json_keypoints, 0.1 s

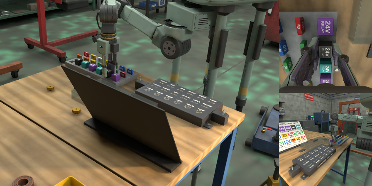R 569 6 907, 0 0 -100, 93 36 0, 27. Base. Camera 1104 1175 1487, -45 -76 -47, -87 49 5
{"arm": {"points": [569.5, 6.2, 1027.2, 547.5, -2.5, 907.3, 591.0, 14.5, 907.1]}, "base": [0.0, 0.0, 0.000]}

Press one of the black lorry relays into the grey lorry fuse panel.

{"arm": {"points": [568.0, 8.5, 1051.9, 558.4, 4.6, 931.9, 577.2, 11.9, 931.9]}, "base": [0.0, -0.1, 0.000]}
